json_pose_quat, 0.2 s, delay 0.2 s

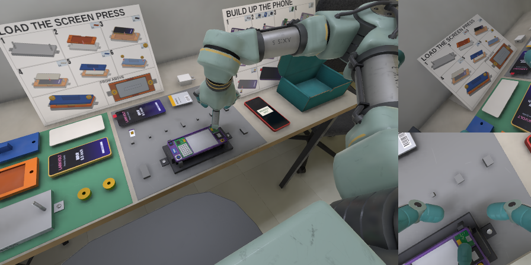R 459 -276 879, 29 -18 -94, -85 -49 -17, 56, tips 0 -34 137, 32 18 140, -32 18 140. L 503 277 1047, 75 -66 -6, -66 -75 -1, 142, tips 0 82 147, 71 -41 147, -71 -41 147. Base. Head -27 49. Camera 94 -35 1283, 58 -30 -76, -45 -89 0
{"right": {"position": [0.459, -0.276, 0.879], "rotation": [0.004, 0.846, -0.504, 0.176], "gripper": 0.056, "thumb": [0.000, -0.034, 0.137], "index": [0.032, 0.018, 0.140], "middle": [-0.032, 0.018, 0.140]}, "left": {"position": [0.503, 0.277, 1.047], "rotation": [0.240, 0.680, -0.261, 0.642], "gripper": 0.142, "thumb": [0.000, 0.082, 0.147], "index": [0.071, -0.041, 0.147], "middle": [-0.071, -0.041, 0.147]}, "base": [0.000, 0.000, 0.000], "head": [-0.471, 0.855]}

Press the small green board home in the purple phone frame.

{"right": {"position": [0.459, -0.277, 0.877], "gripper": 0.072, "thumb": [0.000, -0.044, 0.146], "index": [0.039, 0.022, 0.147], "middle": [-0.039, 0.022, 0.147]}}
